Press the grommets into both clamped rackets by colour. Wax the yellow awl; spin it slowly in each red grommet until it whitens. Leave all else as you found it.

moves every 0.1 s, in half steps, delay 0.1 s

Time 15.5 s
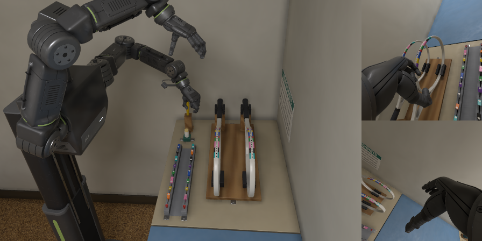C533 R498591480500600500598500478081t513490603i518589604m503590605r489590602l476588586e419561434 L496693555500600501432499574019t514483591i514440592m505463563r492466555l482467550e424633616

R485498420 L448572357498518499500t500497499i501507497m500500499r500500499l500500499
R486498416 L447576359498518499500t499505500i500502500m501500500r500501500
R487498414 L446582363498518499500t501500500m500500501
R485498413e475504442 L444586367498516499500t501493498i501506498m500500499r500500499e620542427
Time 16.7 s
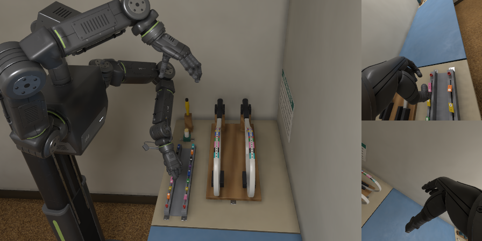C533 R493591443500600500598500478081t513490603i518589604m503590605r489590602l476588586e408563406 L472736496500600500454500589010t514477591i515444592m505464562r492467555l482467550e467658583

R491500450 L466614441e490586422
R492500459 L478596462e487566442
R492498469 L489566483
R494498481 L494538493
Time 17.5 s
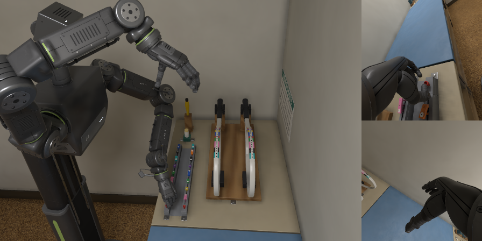C533 R491591432500600500598500478081t513490603i518589604m503590605r489590602l476588586e405567399 L466759483500600501458500591010t515477591i515444592m505464562r492467555l482467550e465676568

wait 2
R495498502 L499500502
L501502504
hold
R495498502 L499500502
hold
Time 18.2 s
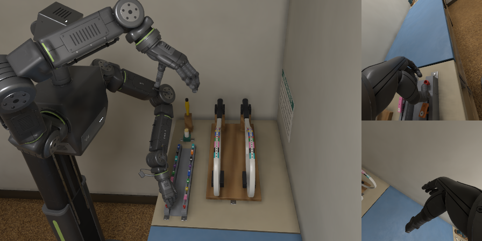C533 R491591432500600500598500478081t513490603i518589604m503590605r489590602l476588586e405567399 L466759484501600501458500591010t515477591i515444592m505464562r492467555l482467550e465676568

R496498501
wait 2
L497500501
L497504501497502501500
L497508501
L497510501
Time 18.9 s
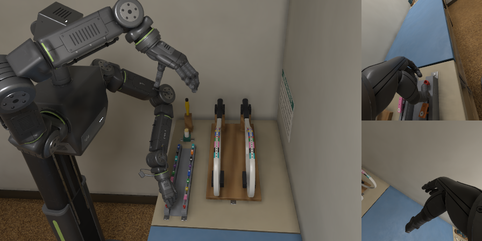C533 R491591432500600500598500478081t513490603i518589604m503590605r489590602l476588586e405567399 L466759484500600500459500591010t515477591i515444592m505464562r492467555l482467550e465676568

L497512501500500500500
L497512501
L497514501
L497514501
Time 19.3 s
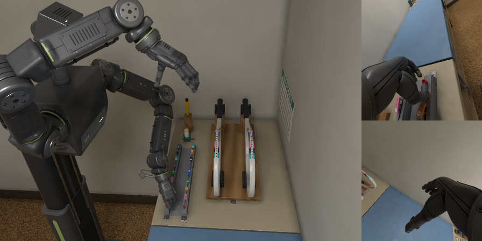C533 R491591432500600500598500478081t513490603i518589604m503590605r489590602l476588586e405567399 L466761484500600500459500591010t515477591i515444592m505464562r492467555l482467550e464677568

L497514501
L498512499
L498512499
L500514500
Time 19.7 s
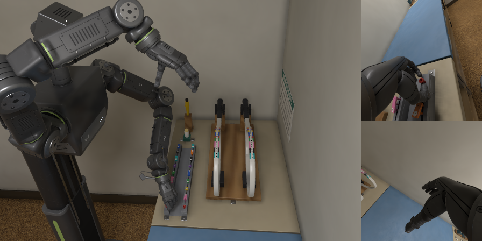C533 R491591432500600500598500478081t513490603i518589604m503590605r489590602l476588586e405567399 L466763484500600500459500591010t515477591i515444592m505464562r492467555l482467550e463678568

L499514502
L497498501
Li499500501
hold
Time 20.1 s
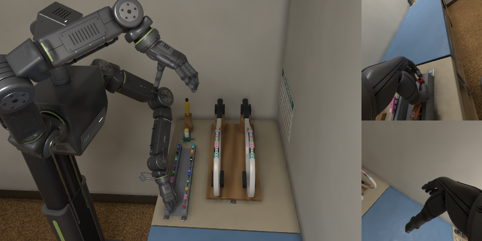C533 R490590432500600500598500478081t513490603i518589604m503590605r489590602l476588586e405567399 L466764484500600500459500591010t515477590i515444590m505464562r492467555l482467550e463678567

hold
Li500500501
hold
hold
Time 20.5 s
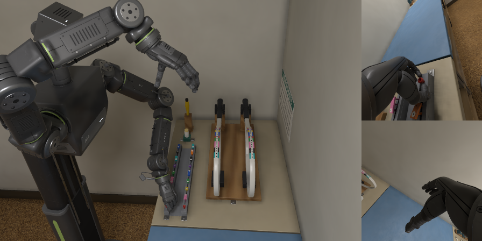C533 R491591432500600500598500478081t513490603i518589604m503590605r489590602l476588586e405567399 L466764484500600500459500591010t515477590i514444591m505464562r492467555l482467550e463678567

L499496502
L497492501t500498500i500502500
L497490501t500495500i500505500
Li501505500
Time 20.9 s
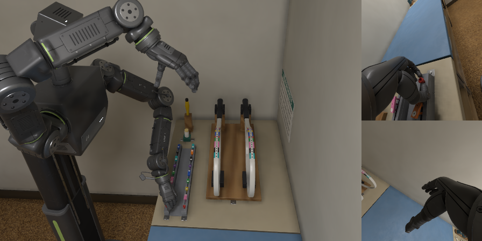C533 R491591432500600500598500478081t513490603i518589604m503590605r489590602l476588586e405567399 L466763484500600500459500591009t515476590i514445592m505464562r492467555l482467550e463678568

Li501505500
Li501506500
Lt500499500i500506500
Lt500502499i500501499
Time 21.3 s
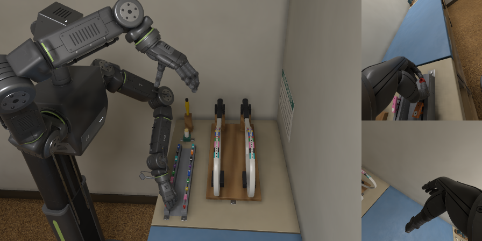C533 R491591432500600500598500478081t513490603i518589604m503590605r489590602l476588586e405567399 L466763484500600500459500591003t514473591i515451593m505464562r492467555l482467550e463678568

Lt500498498i500502497m500500499r500499499l500500499
Lt501496497i501504496m500500497r500500497l501500498
L497496501i501504498
L499490502t501495499i501505499m500500497r500500498l501500498
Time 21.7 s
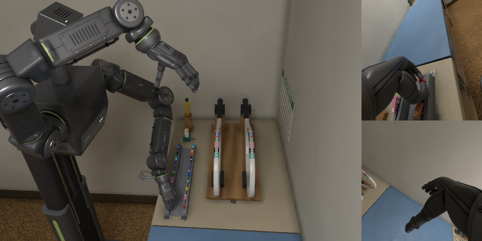C533 R491591432500600500598500478081t513490603i518589604m503590605r489590602l476588586e405567399 L466763484500600500459500591002t515472589i516452591m505463560r492466553l482467549e463678568

L499482502m500500497r500500498l501500498
L499476502r500500498
L499460502499500502500t500495498i501505497m500500497r500500498l500500498
L503442503499498502500t500494498i501506497r500500498l500500498
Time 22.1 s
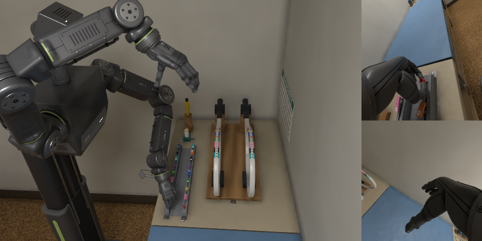C533 R491591432500600500598500478081t513490603i518589604m503590605r489590602l476588586e405567399 L466761484500600500459500591001t515472590i516453592m505463557r492466551l483467547e464677569

L513414511495490507500
L524388522493482512500m500500498r500499498l500499498e523430547
L538370531489476517500e521412559
L546362538487472523500
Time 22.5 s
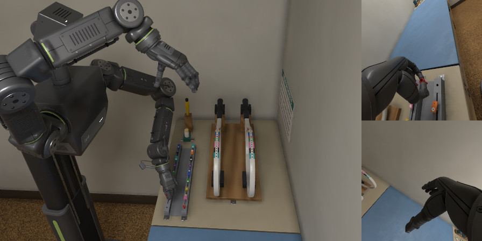C533 R491591432500600500598500478081t513490603i518589604m503590605r489590602l476588586e405567399 L468747486496600497454500589001t514472590i516453592m505463555r492466549l482467544e466670573

L554362545485468524500m500499499r499499499l500499499
L561362550483466524500
L567366555484464520500
L572370558488462515500
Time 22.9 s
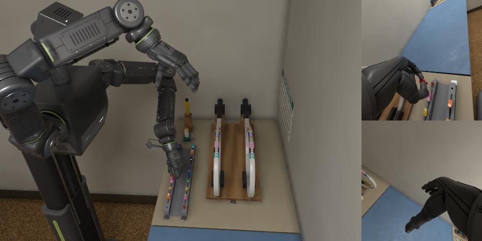C533 R491591432500600500598500478081t513490603i518589604m503590605r489590602l476588586e405567399 L477726493485598488439501580002t514472590i516453592m505463553r491465548l482465543e467655585

L577376562493462508500m500500499r500499499l500499500e470416557
L581382564500462500500
L586392568508462495500
L592400570517462489500
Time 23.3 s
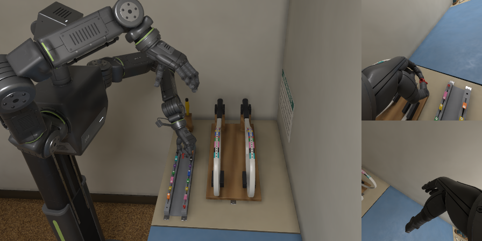C533 R491591432500600500598500478081t513490603i518589604m503590605r489590602l476588586e405567399 L489706502485597482424500565002t514472590i516453592m505462552r491464547l482465543e463642595

L599412573522464487500
L607426573525466484500
L616452572524468486500
L620476567524472487500e521480482
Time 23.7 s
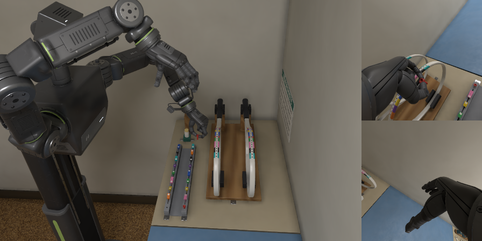C533 R491591432500600500598500478081t513490603i518589604m503590605r489590602l476588586e405567399 L505693514494599490413500550002t514472590i516453592m505462552r491464547l482465543e460634599

L604506553518478492500
L581528534
L549532518508494496500
L525526507
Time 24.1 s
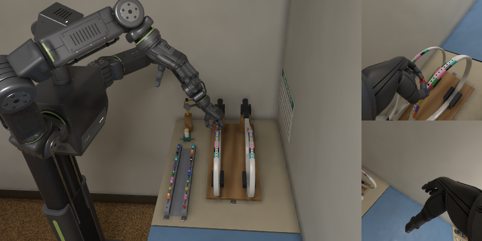C533 R491591432500600500598500478081t513490603i518589604m503590605r489590602l476588586e405567399 L522694522498600498408499540002t514472590i516453592m505462552r491464547l482465543e462632596

hold
L500506500
hold
hold
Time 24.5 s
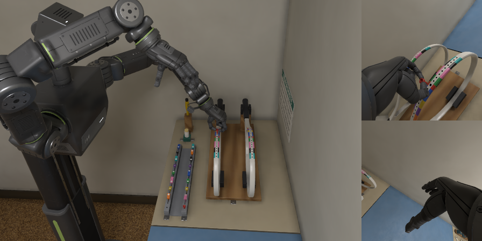C533 R491591432500600500598500478081t513490603i518589604m503590605r489590602l476588586e404567399 L524696523499600500408499539002t514472590i516453592m505462552r491464547l482465543e464633595

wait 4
L496498499
hold
hold
L496500499497500497500t502494497
L494502498492500493500t502493497i501507497
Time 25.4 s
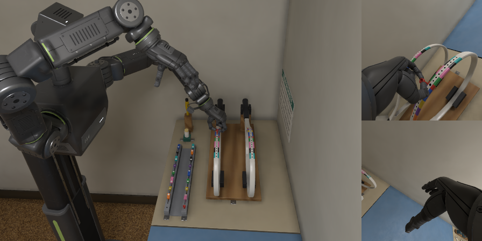C533 R491591432500600500598500478081t513490603i518589604m503590605r489590602l476588586e404567399 L524696523499600500408500539002t514472590i516453592m505462552r491464547l482465543e464634595

L494506498489500490500
L494508498
L496510499
L496512499
